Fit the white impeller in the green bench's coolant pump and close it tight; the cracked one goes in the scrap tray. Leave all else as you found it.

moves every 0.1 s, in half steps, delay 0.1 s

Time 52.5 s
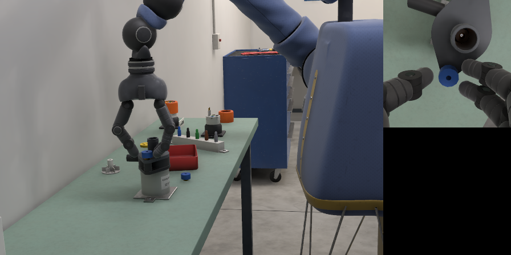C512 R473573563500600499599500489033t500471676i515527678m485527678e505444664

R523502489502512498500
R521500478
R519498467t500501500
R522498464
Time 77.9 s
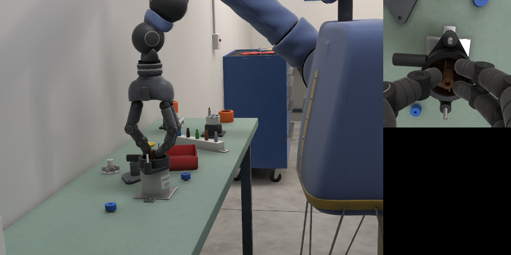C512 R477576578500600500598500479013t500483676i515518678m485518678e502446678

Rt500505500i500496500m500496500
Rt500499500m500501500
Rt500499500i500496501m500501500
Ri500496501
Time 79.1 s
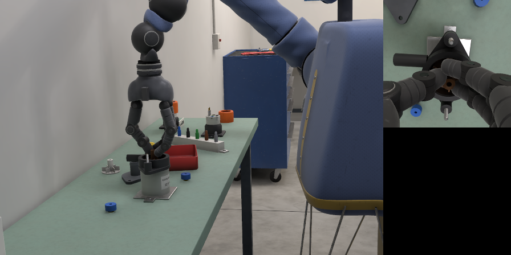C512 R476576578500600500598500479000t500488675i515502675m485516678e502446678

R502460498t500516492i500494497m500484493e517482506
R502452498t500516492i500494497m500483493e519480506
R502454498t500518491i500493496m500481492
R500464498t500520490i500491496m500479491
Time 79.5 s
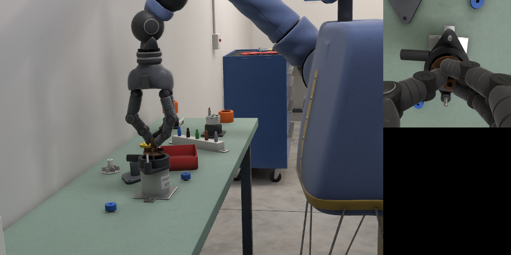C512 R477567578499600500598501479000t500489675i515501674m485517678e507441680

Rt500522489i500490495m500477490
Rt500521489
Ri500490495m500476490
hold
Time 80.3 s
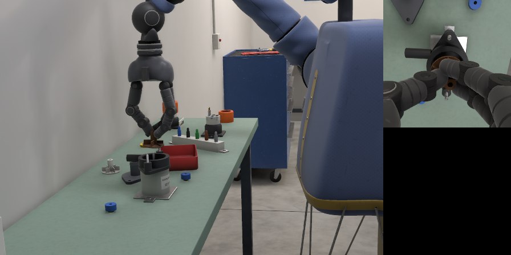C512 R477564579498600499597502477000t500490675i515500674m485517678e508440681

R514484540486522515500
R514488548484524519500e515498591
R516496550482524518500m500475489e519500590
R516502549482526518500
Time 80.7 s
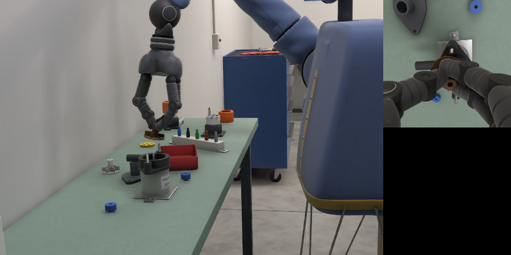C512 R479562589483598488591510459000t500490675i515500674m485517678e511439702

R516506550482526518500
R514510550482526518500
R515514552482526518500
R515518552481528514500e516512565
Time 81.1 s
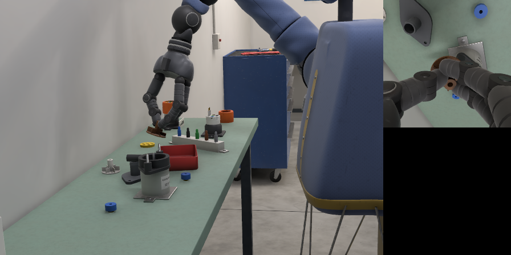C512 R481564599469593480581515443000t500490675i515500674m485517678e514441714

R517520555483528511500
R517522561487530503500
R515522563491532496500
R513522560497532487500e507514542
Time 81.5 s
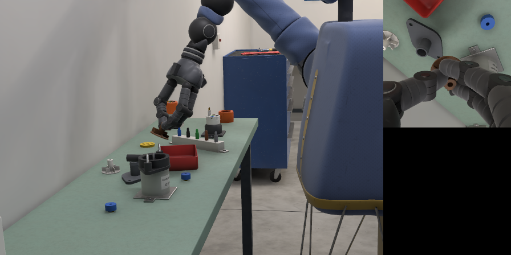C512 R484568612459588477566511426000t500490675i515500674m485517678e517443726

R512520556500528480500e509510535
R512516550504526474500e508510530
R508514547506526473500t500520490m500474488
R508516547508526473500
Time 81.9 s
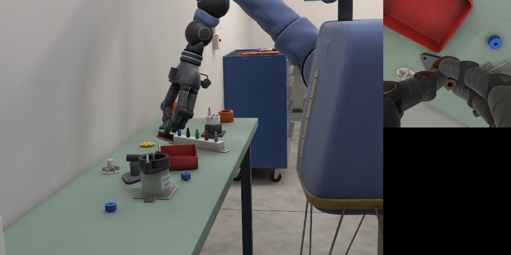C512 R486573624469594485550502413000t500490675i515500674m485517678e519445734

R508516547508526473500
R508516547508526473500
R510516547508526473500e496518520
R509516545508526475500e494516517
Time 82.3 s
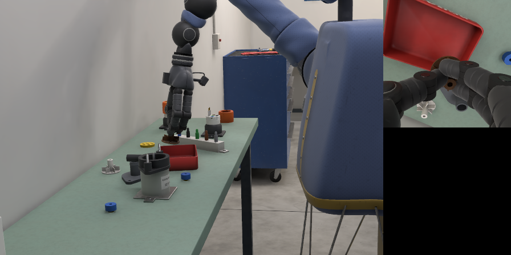C512 R488577636488599495530499405000t500490675i515500674m485517678e518449739

R508514539507522479500e493516515
R505510526505516485500
R503504515504510491500
R503500505
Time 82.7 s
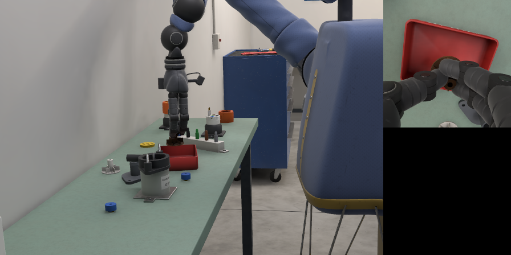C512 R489580642499600499518499402000t500490675i515500674m485517678e517452742

hold
R502498498
hold
R502502498
R503512497
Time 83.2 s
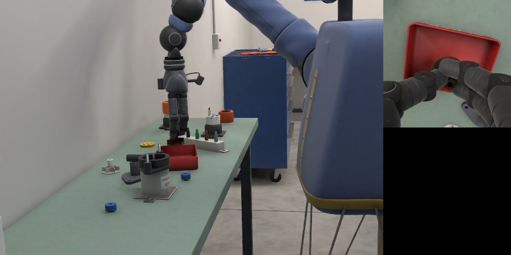C512 R489580643500600500517500402000t500490675i515500674m485517678e517452742

R503528497
R502546498
R504554499e472528496
R502548498t500519491m500473487
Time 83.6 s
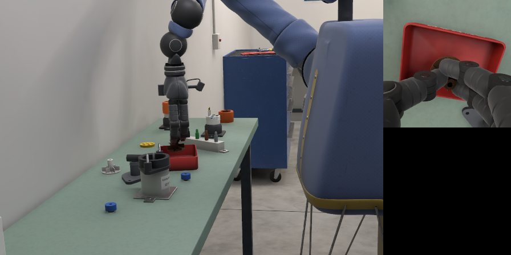C512 R489586643500600500517500402000t500490675i515500674m485517678e513455741

R503534497
R503520497
R502510498
hold
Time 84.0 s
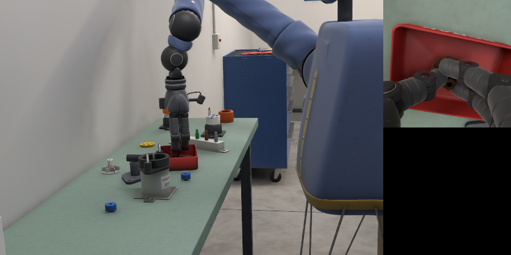C512 R489594643500600500517500402000t500489675i515499674m485516678e508459739

hold
hold
Rt500513494i500494497m500484493
Rt500502499i500499499m500497499
Rt500499500i500501500m500501500
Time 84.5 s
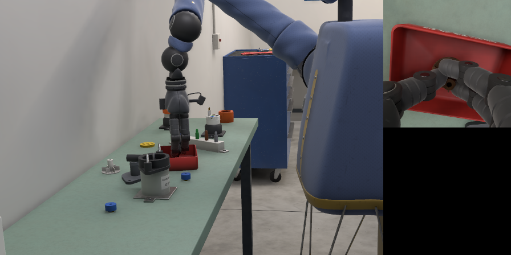C512 R489594643500600499517500402000t500489676i515499674m485516678e508459740

Rt500498500i500502500m500502500
Rt500497500i500503500m500503500
Rt500494500i500510501m500505500
Rt500491501i500516503m500507500
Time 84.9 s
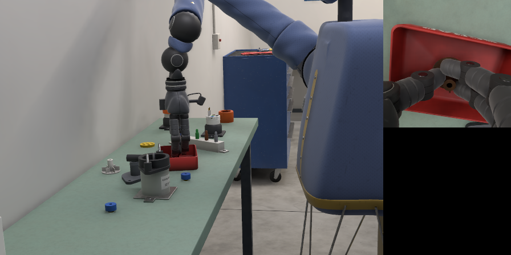C512 R489595643500600500517500402002t500486676i515502674m485519678e508460740

Ri500515503m500504500
Ri500510502m500499500
Rt500499500i500506501m500497500
Ri500503501
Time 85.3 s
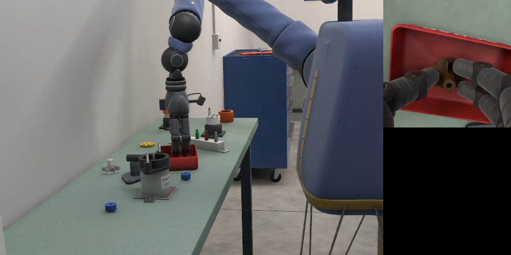C512 R490595643500600500517500402021t500478677i515518677m485523678e508460739

Ri500502501
R502492498
R502482498
R503472497
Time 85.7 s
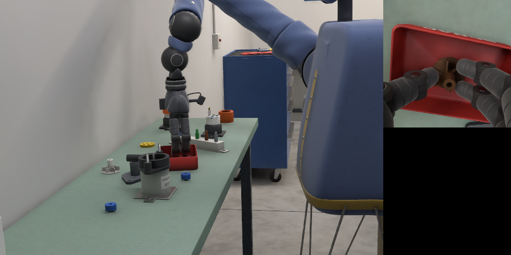C512 R490593643500600500517500402021t500478677i515521678m485521678e509459740

R501462496
R491458496502498500500e520480502
R473466492502496500500e511484494
R452476483500492500500e495494485
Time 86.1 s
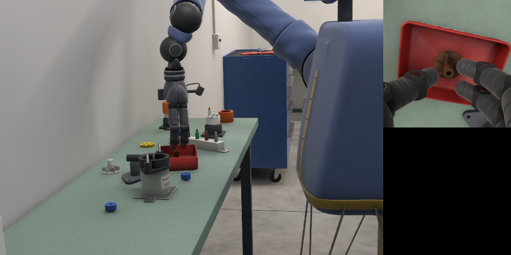C512 R487586642500600500519500402021t500478677i515521678m485521678e512455739

R429484478500488500500e481500473
R411488474502484500500e473502463
R404490471502484502500e471506457
R402488470500484502500e473506455
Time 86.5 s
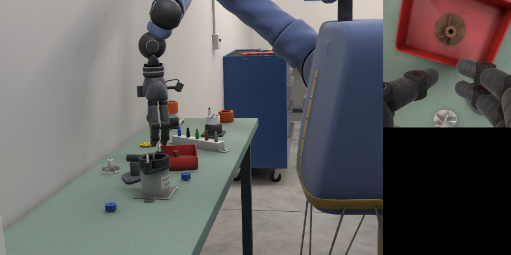C512 R472584638500600500528500404021t500478677i515521678m485521678e509455734

R402486472500482502500e473504453
R404488473502482502500e472504451
R408492472501484504500e470506448
R422494475499488504500e475508456
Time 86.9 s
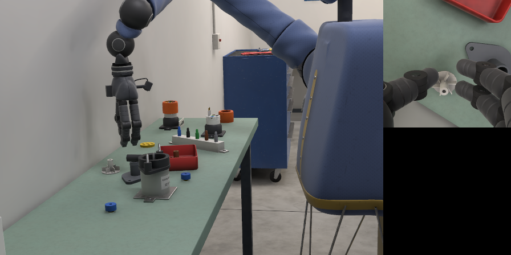C512 R451582632500600500539500408021t500478677i515521678m485521678e504455723

R445496482499490504500
R468496489
R487498495502498502500
R498498498
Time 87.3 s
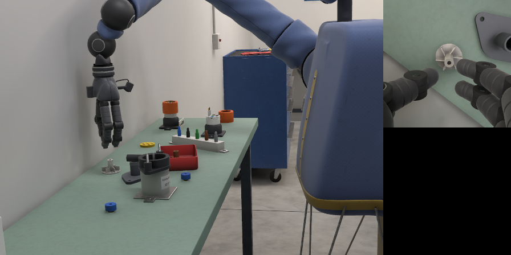C512 R440581629499600500545500411021t500478677i515521678m485521678e500456716

hold
hold
R504514499t500498500i500502500m500502500
R506532501498500500500
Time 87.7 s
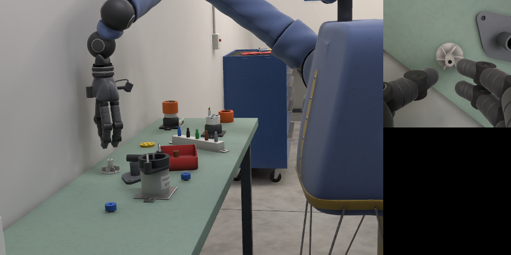C512 R440582629499600500545501411021t500477677i515521678m485522678e499456715

R504552501t500498500i500502500
R504558501e475534503
R504546499
R505526497500500500500
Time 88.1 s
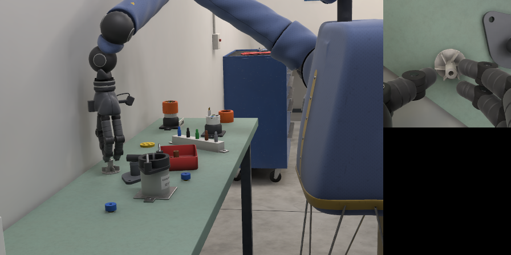C512 R441594630500600500545500411025t500476677i515523678m485523678e495462716

R502510498
hold
hold
hold
hold
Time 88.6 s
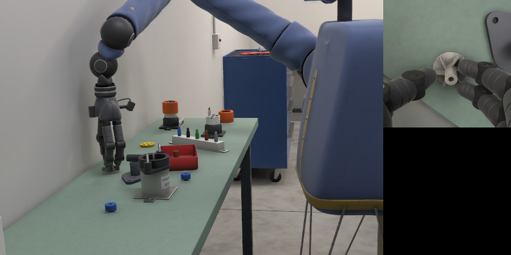C512 R441595630500600500545500411025t500476677i515523678m485523678e494463716

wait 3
Rt500505500i500495500m500495500
hold
Rt500505500i500495500
Rt500505500i500495500m500495500
Rt500505500i500495500m500495500
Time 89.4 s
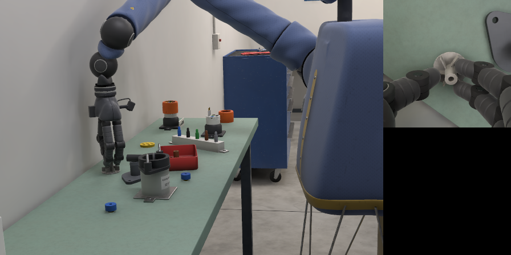C512 R441595630500600500545500411015t500481677i515518678m485519678e494463716

Rt500505500i500495500m500495500
Rt500505500i500495500m500495500
Rt500505500i500495500m500495500
Rt500499500i500494500m500495500
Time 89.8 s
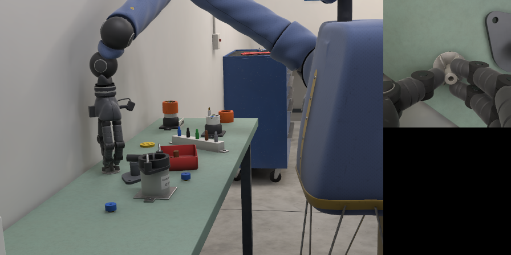C512 R441595630500600500545500411004t500486677i515513679m485513678e494463716

Rt500499500m500494500
Rt500504498i500497498m500497498
Rt500511496i500494497m500495497
Rt500516493i500491495m500492495
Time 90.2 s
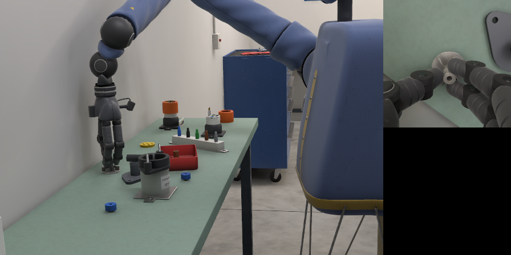C512 R441595630500600500545500411002t500486677i515510678m485510678e494463716

Rt500515494i500490496m500491496
R503490497t500514494m500491496
R503482497
R505472495500498502500i500490495
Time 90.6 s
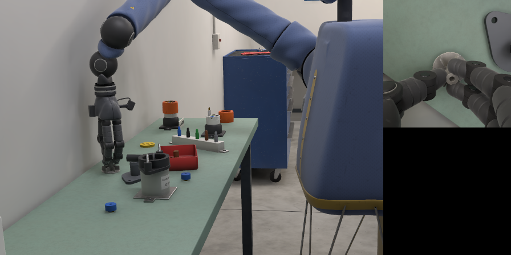C512 R441594630500600500545500411000t500489676i515510678m485510677e495463716

R509462488498496508500
R515460479497490516500
R523464470495486523500e527474518
R529468463492484529500e528474521
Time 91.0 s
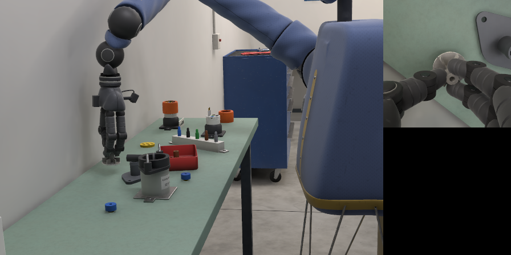C512 R443587626489599497550503414000t500489676i515510678m485510677e500458719

R531468460491482531500
R531470460491480531500
R531472460491482531500
R529472459491482531500
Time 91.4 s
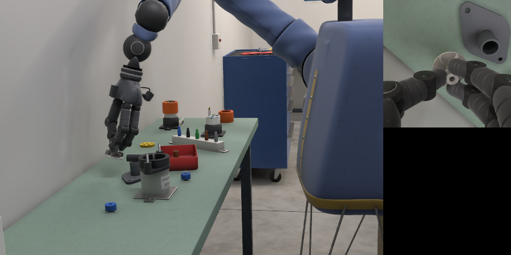C512 R448581619471595489559509420000t500489676i515510678m485510677e504453721

R529470459491482533500e521484509
R534468456493480531500
R537466453494478527500
R538462447498476520500
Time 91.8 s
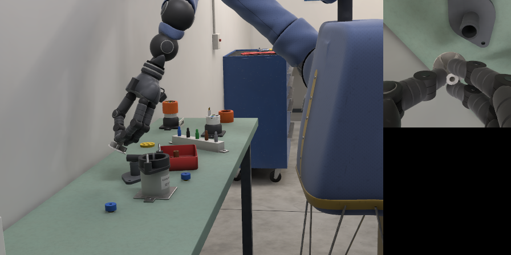C512 R455574609451584477568520429000t500489676i515510678m485510677e509448722

R540462439504474511500e512478474
R538464437510474500500e512472462
R534468440517476489500e507478459
R530476449519478480500e501486459
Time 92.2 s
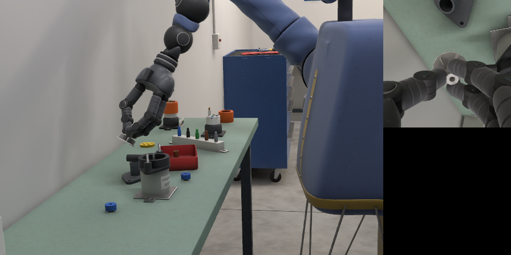C512 R462567598452584473578526442000t500489676i515510678m485510677e512443716

R524480454520480476500
R522482458520482474500
R522484456522482474500
R524486456522482474500
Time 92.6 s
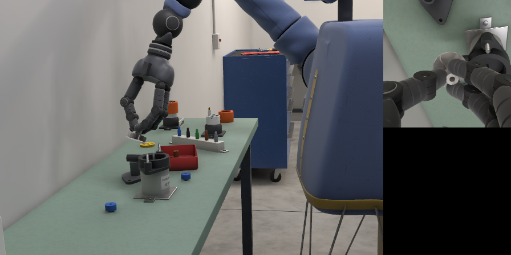C512 R468564588474595483590517460000t500489676i515510678m485510677e512439702

R524488454520482476500
R524492458520482476500
R523496460518482475500e496498417
R518498465515486479500e498498426
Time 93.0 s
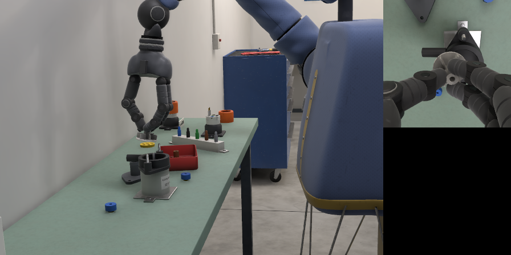C512 R473562580491599493596507472000t500489676i515510678m485510677e511438690

R514498474511490486500e497502446
R509498486508494493500
hold
hold
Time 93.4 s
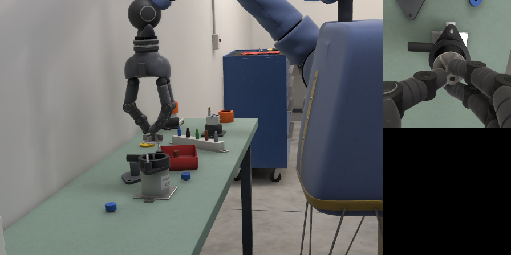C512 R475562576500600500598500479000t500489676i515510678m485510677e511438678

hold
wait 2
R503500497
hold
hold
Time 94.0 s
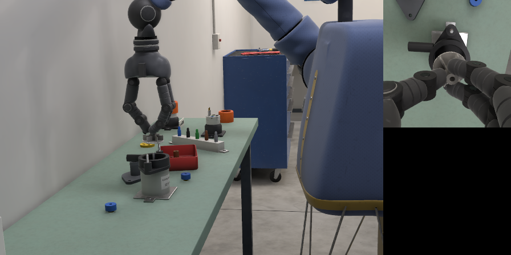C512 R476562576500600500598500479000t500489676i515510678m485510677e511438677

R500498498
hold
R500500498
R500508498498500498500
R500516498499500496500
R498524498497500493500
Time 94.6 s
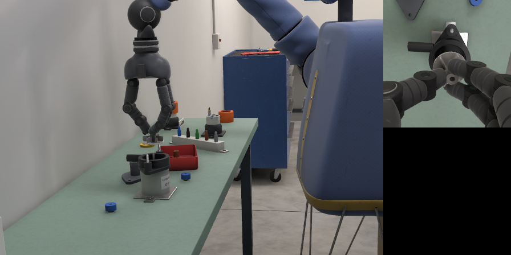C512 R475564576501600499598499479000t500489676i515510678m485510677e509439678

R498526498
R500522498498500498500
R502520498
R502522498
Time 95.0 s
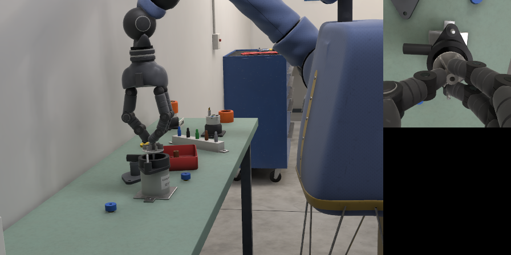C512 R475568576504600498598496479000t500489676i515510678m485510677e506442678

R500526498
R500530498
R502530498e486514491
R502528498
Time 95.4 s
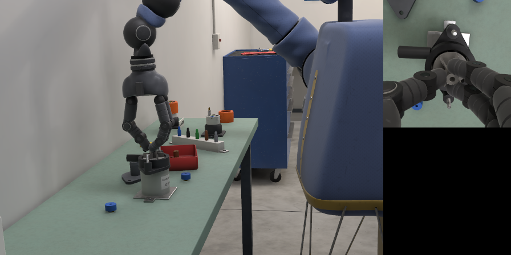C512 R475574576504600498598496479000t500489676i515509677m485510677e503446678

R503524497
hold
hold
R503504497
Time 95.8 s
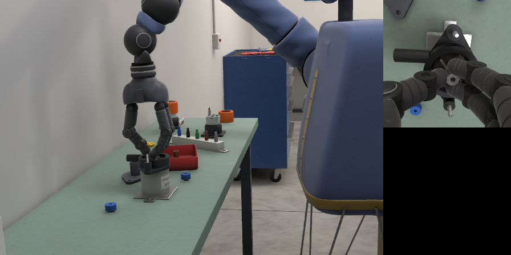C512 R475577576504600498598496478000t500490676i515510677m485510677e502447677

R503500497
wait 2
Rt500509495i500492497m500494497
R502500498t500499498i500502499m500503499
Rt500486501i500513501m500513501
Rt500483501i500517501m500516501
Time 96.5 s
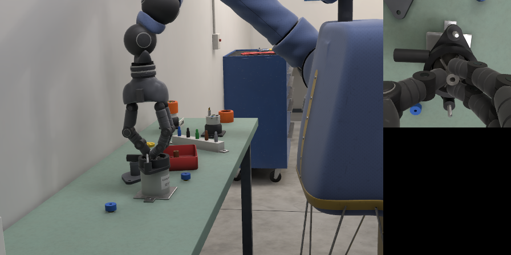C512 R475577576504600498598496479005t500486675i515513677m485513677e502447677

R503498497t500485502i500517502m500516502
Rt500487502i500509500m500508500
Rt500487502i500504500
Rt500487503m500503501
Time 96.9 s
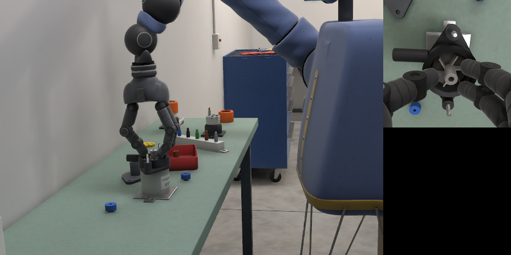C512 R475577576504600498598496479025t500479674i515526677m485525677e502446677

Rt500486504i500503501m500503501
Rt500485504
R498496498t500484504m500504501
R498486500t500483504
R498472502t500482505m500502501
R500458502t500495502i500499500m500499500
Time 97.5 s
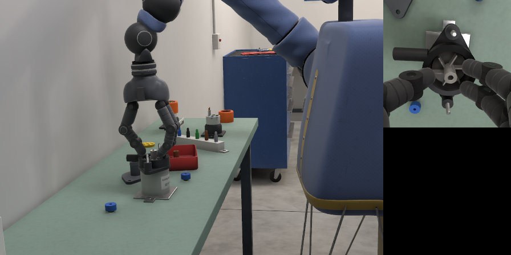C512 R475576576504600498598496479038t500468677i515528678m485528678e502446677

R497458514t500507499
R488470534502500500500t500510498e519482525
R479488559502498502500t500508498e516486540
R470504579e508496555
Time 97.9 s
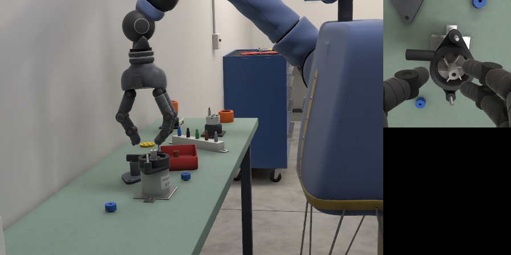C512 R473568582504600499598496479036t500469677i515527678m485528678e507441684

R466520591502500502500
R464534588502500502500
R467544583503498505500
R471550576
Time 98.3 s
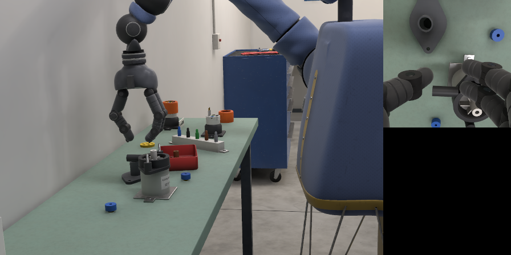C512 R466572598502600498598498480034t500471677i515527678m485528678e507443694

R477542560e490516535
R485530542502500502500
R493516521
R499506506
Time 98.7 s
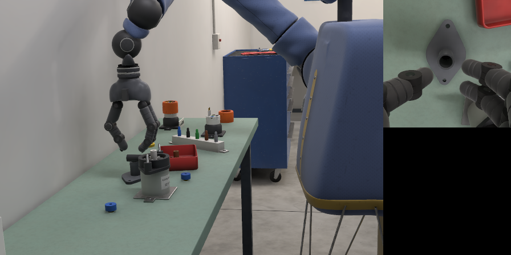C512 R460582612500600499598499481034t500471677i515527678m485528678e505446703

hold
hold
R500512498
R500530498
